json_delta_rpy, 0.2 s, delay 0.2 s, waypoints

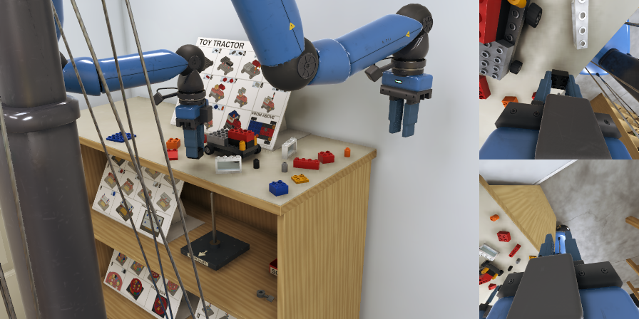R 534 -338 132, 0 0 -100, -26 -97 0, 24. L 329 104 46, 0 0 -100, -93 -38 0, 30. Base. Camera -445 -738 458, 69 62 -36, 66 -75 -3

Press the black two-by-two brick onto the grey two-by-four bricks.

{"right": {"position": {"x": 0.2, "y": -0.1, "z": 0.6}}, "left": {"position": {"x": 20.9, "y": 5.4, "z": 45.0}, "rotation": {"roll": 0.0, "pitch": -0.1, "yaw": 0.3}, "grip": 0.00}, "base": {"forward": -0.1, "left": -0.1, "turn_left": 0.0}}
